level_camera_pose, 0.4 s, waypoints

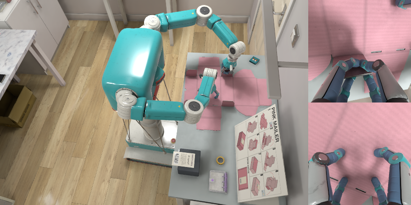R 170 1345 855, 1 100 0, 94 -1 -33, 77, tips 0 -45 123, 44 0 123, 0 45 123, -45 0 123. L 289 1307 1002, -21 98 2, -77 -15 -62, 1, tips 0 7 122, 7 0 123, 0 -8 122, -8 0 122. Base. Camera 2160, -11 85 52, 99 12 0
R542836464501600500594499467077t500500500i500500500m500500500r500500500 L572827501479598502423485438001t500500500i500500500m500500500r500500500 B500500500

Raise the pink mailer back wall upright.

R542840464500600502594501467075i503500500m500498501r499500502 L568826501505600499421503438000t500482488i473500479m500525481r526500480
